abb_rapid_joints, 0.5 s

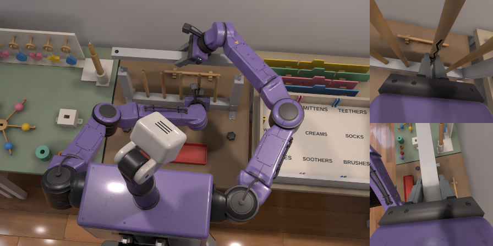R joints 95 30 86 72 108 76 -78, 599 -24 375, -1 67 -74, 100 2 0, 39. L joints 68 -5 72 66 -8 81 80, 598 -96 135, 82 2 -57, 2 -100 0, 12. Torso joints 810. Base. Camera -187 -130 1648, 39 4 -92, 10 -99 -1
T_ROB_R: MoveAbsJ [95.4,30.1,85.9,72.5,107.8,75.5,-78.4], vmax, fine, tool0;
T_ROB_R: g_MoveTo 39.1;
T_ROB_L: MoveAbsJ [67.9,-5.0,72.3,65.8,-7.8,80.6,79.8], vmax, fine, tool0;
T_ROB_L: g_MoveTo 12.4;
Set_torso [809.9];
Set_base [0.0,0.0,0.0];

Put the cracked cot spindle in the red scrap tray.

T_ROB_R: MoveAbsJ [95.5,30.1,85.9,72.6,107.8,75.5,-78.3], vmax, fine, tool0;
T_ROB_R: g_MoveTo 20.1;
T_ROB_L: MoveAbsJ [72.2,-3.1,73.4,71.4,-5.9,84.5,77.2], vmax, fine, tool0;
T_ROB_L: g_MoveTo 0.0;
